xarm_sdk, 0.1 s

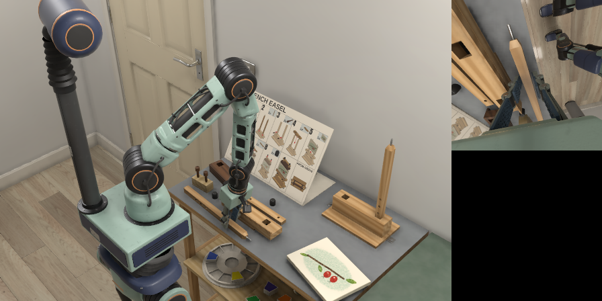R 331 -11 31, 1 26 -97, -100 5 0, 30. Base. Camera -599 -1084 1350, 53 61 -58, 74 -68 -4
arm.set_servo_cartesian([330.7, -11.5, 31.0, 179.8, 14.9, -93.0])
arm.set_gripper_position(184)
base.move(0.0, 0.0, 0.0)

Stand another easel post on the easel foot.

arm.set_servo_cartesian([331.0, -9.5, 24.0, 179.9, 15.0, -93.0])
base.move(-0.2, -0.1, 0.0)
